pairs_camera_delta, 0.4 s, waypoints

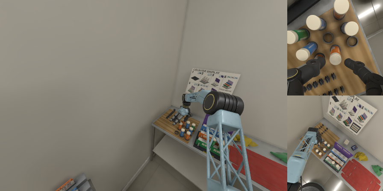R 414 272 1028, 0 89 45, -96 13 -25, 43, tips 0 -34 176, 30 124 158, 0 32 179, -30 123 159. Base. Camera 855, 0 -89 -46

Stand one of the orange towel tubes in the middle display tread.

position x=-5 y=+7 z=+13 rotation rx=+0.5 ry=-0.1 rz=+0.0 grip=-1 thumb thumb_x=+0 thumb_y=+0 thumb_z=+0 index index_x=+0 index_y=+1 index_z=-1 middle middle_x=+0 middle_y=+0 middle_z=+0 ring ring_x=+0 ring_y=+2 ring_z=-2 | base forward=+0 left=+0 turn_left=+0.0
